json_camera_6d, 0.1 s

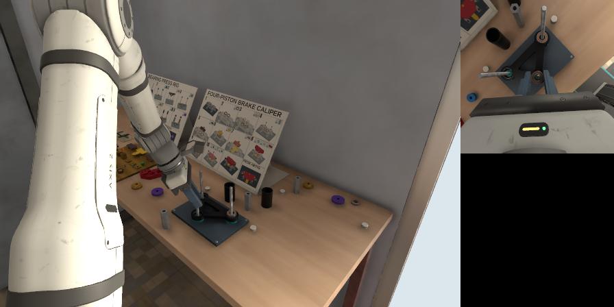R -92 128 809, 43 77 46, 11 47 -88, 25. Base. Camera 571, -1 -88 -47
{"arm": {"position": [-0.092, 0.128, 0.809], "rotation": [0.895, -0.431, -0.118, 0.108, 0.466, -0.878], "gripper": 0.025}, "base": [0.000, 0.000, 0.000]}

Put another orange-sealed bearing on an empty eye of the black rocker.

{"arm": {"position": [-0.092, 0.131, 0.810], "rotation": [0.895, -0.430, -0.119, 0.107, 0.467, -0.878], "gripper": 0.000}, "base": [0.000, 0.000, 0.001]}
